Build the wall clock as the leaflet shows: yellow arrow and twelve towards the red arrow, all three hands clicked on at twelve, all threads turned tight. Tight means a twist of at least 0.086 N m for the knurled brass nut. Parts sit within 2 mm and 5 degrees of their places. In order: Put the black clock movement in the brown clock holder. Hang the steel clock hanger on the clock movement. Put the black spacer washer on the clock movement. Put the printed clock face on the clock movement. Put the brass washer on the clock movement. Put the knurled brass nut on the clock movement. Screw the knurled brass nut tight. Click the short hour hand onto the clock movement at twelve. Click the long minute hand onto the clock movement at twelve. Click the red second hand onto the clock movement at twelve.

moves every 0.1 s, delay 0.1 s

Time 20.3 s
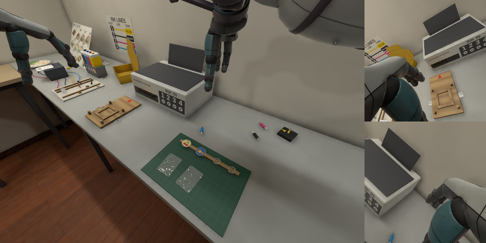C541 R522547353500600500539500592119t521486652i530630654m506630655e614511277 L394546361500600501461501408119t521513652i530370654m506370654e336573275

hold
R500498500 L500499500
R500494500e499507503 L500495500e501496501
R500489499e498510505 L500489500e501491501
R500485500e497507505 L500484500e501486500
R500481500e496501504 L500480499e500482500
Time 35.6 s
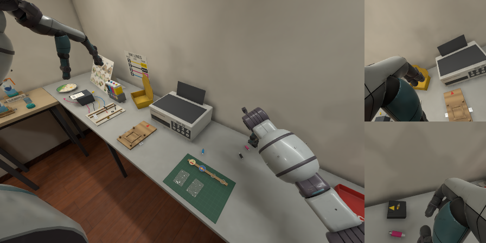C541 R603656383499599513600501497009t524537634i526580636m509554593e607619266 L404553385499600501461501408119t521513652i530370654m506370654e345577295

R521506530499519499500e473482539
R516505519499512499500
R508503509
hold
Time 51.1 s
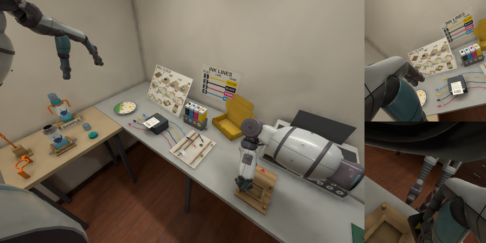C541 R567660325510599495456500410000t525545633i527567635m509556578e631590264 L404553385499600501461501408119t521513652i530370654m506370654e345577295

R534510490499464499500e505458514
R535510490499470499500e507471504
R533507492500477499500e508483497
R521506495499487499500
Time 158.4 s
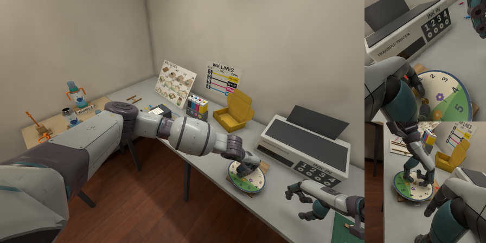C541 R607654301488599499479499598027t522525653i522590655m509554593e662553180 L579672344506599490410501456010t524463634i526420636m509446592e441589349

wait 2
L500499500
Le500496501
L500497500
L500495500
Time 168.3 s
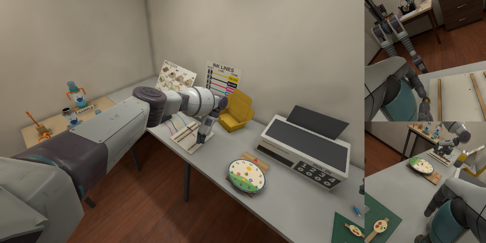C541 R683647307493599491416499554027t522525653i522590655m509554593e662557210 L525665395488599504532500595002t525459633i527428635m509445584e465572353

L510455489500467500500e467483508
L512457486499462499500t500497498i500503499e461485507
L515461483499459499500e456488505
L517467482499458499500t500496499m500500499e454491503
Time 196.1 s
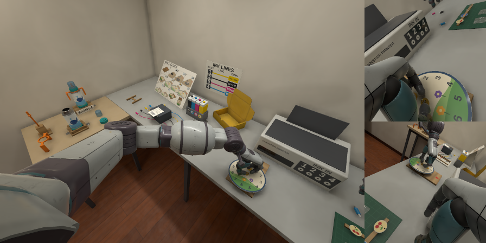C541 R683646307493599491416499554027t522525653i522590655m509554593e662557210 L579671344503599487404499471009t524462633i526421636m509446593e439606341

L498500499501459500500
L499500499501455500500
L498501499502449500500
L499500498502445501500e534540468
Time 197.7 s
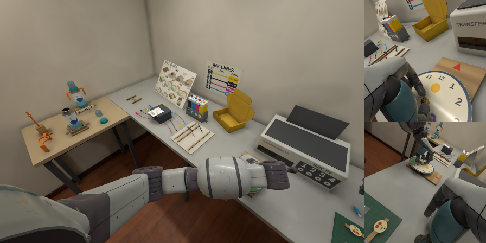C541 R683647307493599491416499554027t522525653i522590655m509554593e662557210 L578671343512599504529500404005t524460633i526424636m509445593e466636313

L499500501500503500500t500497500i501506500
L499500500500503500500t500501499i500502499
L500501500499505500500t500498497i500503497m500500498
L500501500500507500500t501495496i501505496m500501496
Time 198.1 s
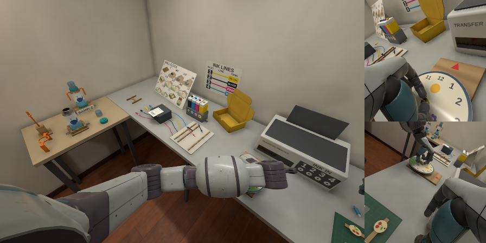C541 R683647307493599491416499554027t522525653i522590655m509554593e662557210 L578671344512599503524500403003t524460633i527427636m509445593e464635315

L500500501500510500500t501494497i501506497
L500500501500520500500t501496498i501504498m500500496
L500500501500531500500t500498499i500502499m500500496e467486521
L500501502499543499500t500497499m500500496
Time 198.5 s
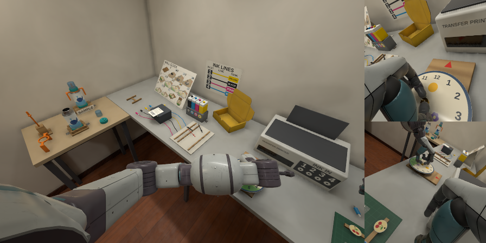C541 R683647307493599491416499554027t522525653i522590655m509554593e661557210 L578671344512599501503500400002t525460633i527427635m509446588e460634317

L501501502499551499500i501503499m500500496e452471531
L501501502499555499500t500496498i501504498m500500496
L502501502498555499500t500495498i501505498m500500496e465461532
L502501502498550498500t500494498i501506497m500500497
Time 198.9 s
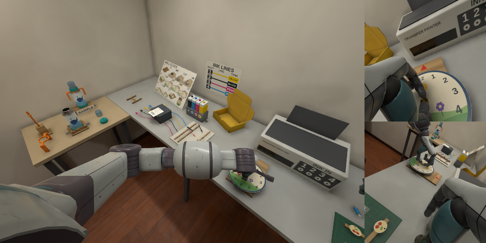C541 R683646307493599491416499554027t522525653i522590655m509554593e662557210 L579672344508599494437500422002t524459633i527427635m509446583e444623329

L502501501498544498500m500499497
L502501501498540499500e499464523
L502501501498537499500m500499498
L502501501498536499500e513469518
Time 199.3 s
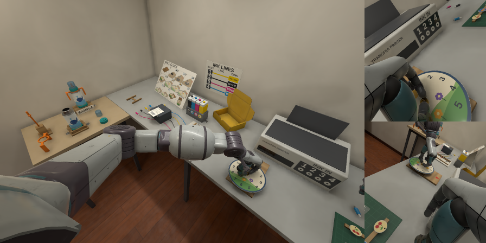C541 R683646307493599491416499554027t522525653i522590655m509554593e662557210 L579672344502599489402500479003t524460633i527427635m509445579e439604342

L502501500498535499500
L502501501499535500500
L502500500499536500500
L502500499499537500500e534497499
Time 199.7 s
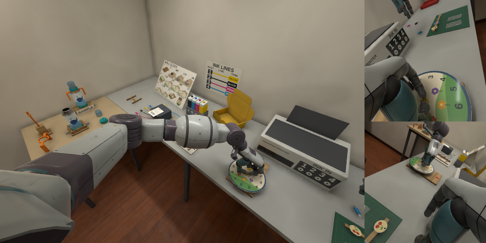C541 R683646307493599491416499554027t522525653i522590655m509554593e662557210 L579671344497599489402500522003t525460633i527427635m509445578e445599345

L502500499499541500500
L503500498499547500500
L503500497499552501500e564493494
L503500497499555501500
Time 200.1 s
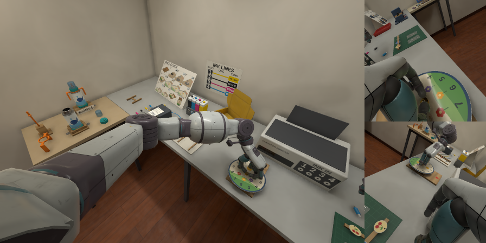C541 R683647307493599491416499554027t522525653i522590655m509554593e662557210 L580672344492599492432501574003t525459633i527427635m509445578e461598344

L502500497500557501500e572482488
L501499497500558501500e570476485
L500499497501557502500
L500500497501554502500
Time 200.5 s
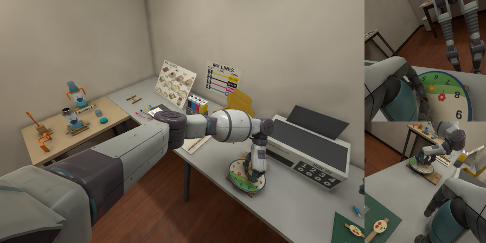C541 R683646307493599491416499554027t522525653i522590655m509554593e662557210 L580672343490599500505500600003t525459633i527427635m509445578e486592340

L499500497501548502500
L499499498500539502500
L500499499500527502500
L500499499501514501500
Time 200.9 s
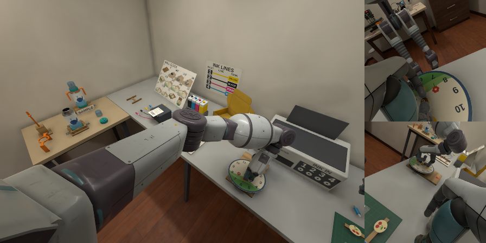C541 R683647307493599491416499554027t522525653i522590655m509554593e662557210 L579672342492599507562500578003t525459633i527427635m509445578e501587335

hold
Lt500495498i501505498
L501500499500500501500t499497499i500503499
Lt499498499i500502499m500500501
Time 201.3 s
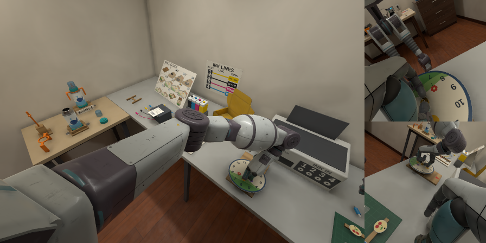C541 R683647307493599491416499554027t522525653i522590655m509554593e662557210 L579672342491599508568500573003t525459633i527427636m509445578e504586334

Lm500500502
Li501503498
L500500500t500497498
L500500500500499500500t500499499i500502499
L500500500500498500500t500500501i499500500m500500499
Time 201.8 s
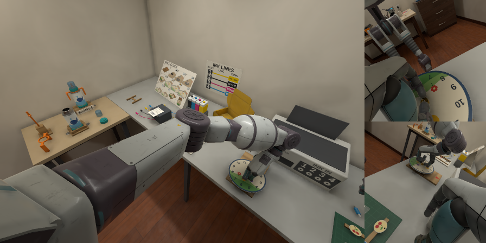C541 R683647307493599491416499554027t522525653i522590655m509554593e662557210 L579672342491599508568500573003t525459633i527427635m509445580e504586334

L500499500500498500500t500501500i500499500
L500499500500498500500
L500500500500498500500t500503500i500496500m500501503
L500500500500497500500t500503500i499495500m500500507
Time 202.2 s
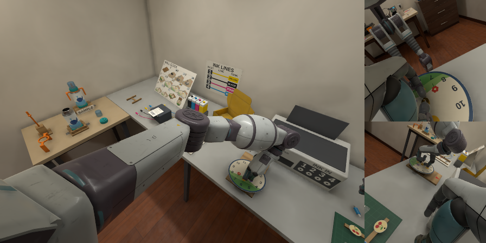C541 R683647307493599491416499554027t522525653i522590655m509554593e662557210 L579671342491599508566500575004t524460633i527426635m509445579e503587334

L500500500500496500500t500501500m500502509
L501500501500494500500m499500508
L501500501500486500500m499500506
L501500501500474500500m500499504e487504506
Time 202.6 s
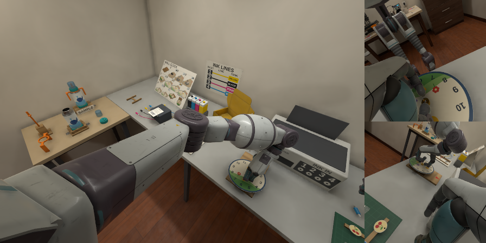C541 R683647307493599491416499554027t522525653i522590655m509554593e662557210 L579671342490599507562500579007t524462633i526422635m509446589e503587334

L501500502500462500500
L501500503500452500500
L500500502500445499500e448517517
L499501503500442499500
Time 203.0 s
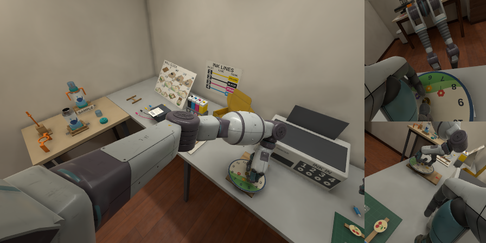C541 R683647307493599491416499554027t522525653i522590655m509554593e661557210 L580671343487599503517499598008t524462633i526421635m509445592e494591337

L499500504499442498500e430516517
L499500503499442498500e427515513
L498499502499445498500
L498499502500451498500
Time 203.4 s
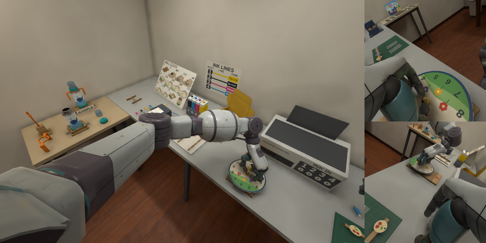C541 R683647307493599491416499554027t522525653i522590655m509554593e662557210 L580672343489599493433498574008t524462633i526421635m509445592e463597344

L498500501500456498500
L499501500500460498500
L499500500500463498500
L498500500500465498500
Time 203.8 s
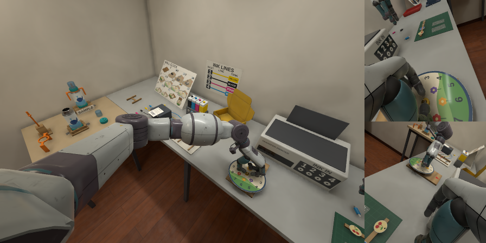C541 R683647307493599491416499554027t522525653i522590655m509554593e662557210 L580671344495599488404498528008t524462633i526421635m509445592e449598345

L498500500501466499500
L497501499501466499500
L498500499501465499500
L498501499501463500500
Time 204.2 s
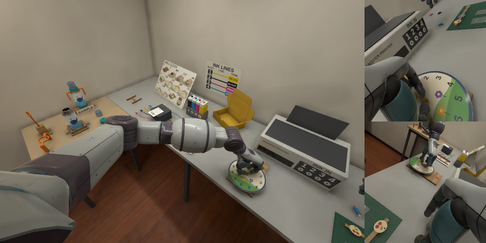C541 R683647307493599491416499554027t522525653i522590655m509554593e662557210 L579671344503599487403499474008t524462633i526421635m509445592e438603342

L499500499501460500500
L499499499502456500500
L499500499502450500500
L499500498502445501500e534540469
